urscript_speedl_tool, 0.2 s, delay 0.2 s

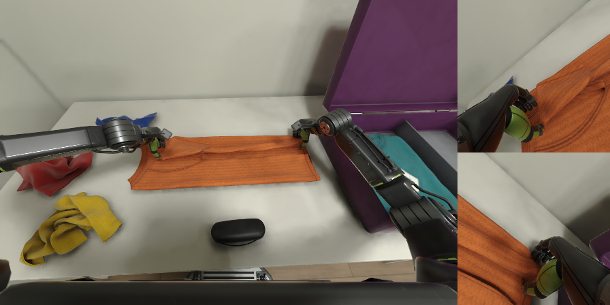R 292 536 482, 2 100 0, -5 0 100, 54, tips 15 13 124, 21 81 125, 4 81 125, -13 82 121, -28 84 110. L -254 499 399, 1 100 0, 6 0 -100, 36, tips 15 -21 125, 21 -73 125, 4 -72 126, -12 -73 122, -28 -75 109. Base. Head 0 52. Camera 560, 0 79 62, 100 0 0

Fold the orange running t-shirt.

speedl(in_tool([0.004, -0.087, 0.000, 0.00, 0.00, 0.00]), a=5) # right
rq_move(113) # right
set_thumb([0.000, 0.000, 0.000]) # right
set_index([0.000, 0.000, 0.000]) # right
set_middle([0.000, 0.000, 0.000]) # right
set_ring([0.000, 0.000, 0.000]) # right
set_little([0.000, 0.000, 0.000]) # right
speedl(in_tool([-0.007, 0.009, -0.035, 0.00, 0.00, 0.00]), a=5) # left
rq_move(159) # left
set_thumb([0.000, 0.000, 0.000]) # left
set_index([0.000, 0.000, 0.000]) # left
set_middle([0.000, 0.000, 0.000]) # left
set_ring([0.000, 0.000, 0.000]) # left
set_little([0.000, 0.000, 0.000]) # left
set_base([0.000, 0.000, 0.00])
set_head([0.00, 0.00])
